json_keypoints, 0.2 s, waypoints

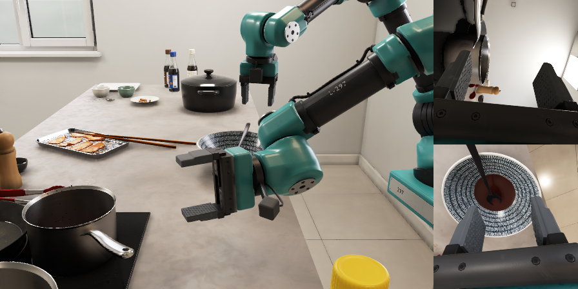R 614 -185 189, -2 -5 -100, -90 43 -1, 60. L 848 288 165, 98 18 -4, 6 -10 99, 80. Camera 894 869 445, -15 -93 -34, -99 16 0
{"right": {"points": [615.6, -179.2, 308.9, 649.6, -202.2, 189.3, 577.8, -167.6, 188.8]}, "left": {"points": [730.2, 265.9, 169.6, 851.2, 282.3, 213.9, 845.0, 292.7, 115.1]}}

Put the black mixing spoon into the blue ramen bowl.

{"right": {"points": [598.5, -179.1, 338.2, 641.1, -206.6, 218.4, 550.8, -163.0, 218.3]}, "left": {"points": [730.2, 265.7, 169.6, 851.2, 282.2, 213.9, 845.0, 292.6, 115.0]}}
